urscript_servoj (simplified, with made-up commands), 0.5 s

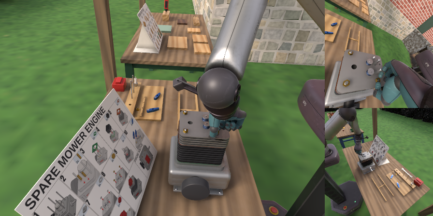R joints 28 56 55 115 121 -85 7, 374 2 217, 0 0 -100, -55 -84 0, 5, tips 17 32 106, 18 62 108, 6 44 73, -9 40 66, -21 39 59. Torso joints 784. Base. Camera 513 459 628, 3 -81 -59, -100 -6 3
servoj([0.4846, 0.9707, 0.9615, 1.9985, 2.1050, -1.4839, 0.1192])
rq_move(241)
set_thumb([0.017, 0.032, 0.106])
set_index([0.018, 0.062, 0.108])
set_middle([0.006, 0.044, 0.073])
set_ring([-0.009, 0.040, 0.066])
set_little([-0.021, 0.039, 0.059])
set_torso([0.784])
set_base([0.000, 0.000, 0.0000])

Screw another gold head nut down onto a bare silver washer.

servoj([0.5592, 1.0092, 0.9363, 1.8626, 2.3642, -1.4710, 0.3922])
rq_move(255)
set_thumb([0.018, 0.038, 0.104])
set_index([0.020, 0.053, 0.105])
set_middle([0.006, 0.043, 0.072])
set_ring([-0.009, 0.040, 0.065])
set_little([-0.021, 0.039, 0.058])
set_torso([0.786])
set_base([0.000, 0.000, -0.0001])
